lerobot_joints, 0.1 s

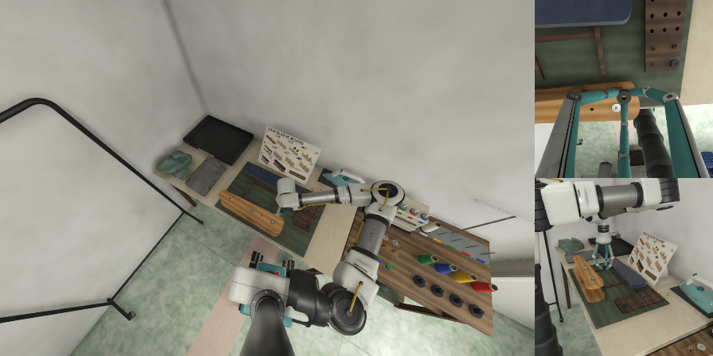R joints 97 25 -111 129 83 -72 -115, 400 8 997, 0 -1 -100, -78 -63 0, 21, tips 0 -16 199, 14 9 200, -15 10 199. Torso joints 481. Base. Camera 42 8 1989, 48 12 -87, 23 -97 0
{"j1.pos": 97.0, "j2.pos": 24.9, "j3.pos": -111.1, "j4.pos": 128.7, "j5.pos": 83.4, "j6.pos": -72.4, "j7.pos": -115.3, "grip.pos": 12, "thumb_x.pos": 0.0, "thumb_y.pos": -16.4, "thumb_z.pos": 199.1, "index_x.pos": 14.4, "index_y.pos": 9.0, "index_z.pos": 199.6, "middle_x.pos": -14.6, "middle_y.pos": 9.7, "middle_z.pos": 199.1, "t1.pos": 481.1, "forward.pos": 0.0, "left.pos": 0.0, "turn_left.pos": 0.0}

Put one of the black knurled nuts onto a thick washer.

{"j1.pos": 97.8, "j2.pos": 15.8, "j3.pos": -107.7, "j4.pos": 123.6, "j5.pos": 87.7, "j6.pos": -73.0, "j7.pos": -126.5, "grip.pos": 4, "thumb_x.pos": 0.0, "thumb_y.pos": -2.9, "thumb_z.pos": 194.7, "index_x.pos": -2.6, "index_y.pos": -1.7, "index_z.pos": 192.8, "middle_x.pos": 2.1, "middle_y.pos": -1.0, "middle_z.pos": 192.5, "t1.pos": 482.8, "forward.pos": 0.0, "left.pos": -0.1, "turn_left.pos": 0.0}
